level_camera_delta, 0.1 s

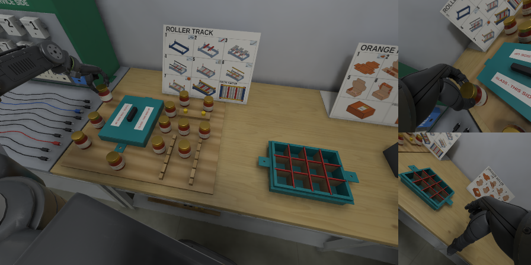R 507 342 41, 0 100 0, 14 0 99, 81, tips 13 -10 103, 18 89 104, 3 90 105, -11 90 102, -24 88 86. L -392 445 575, 0 100 0, -44 0 -90, 34, tips 13 -16 104, 20 -63 105, 5 -63 105, -8 -34 51, -17 -33 46. Base. Head 23 52. Camera 585, 0 79 61, 100 0 0

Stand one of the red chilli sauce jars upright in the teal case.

R500500500 L557475470500505500485t502479495i498511498m500511497r500500498l500500499 B500500500
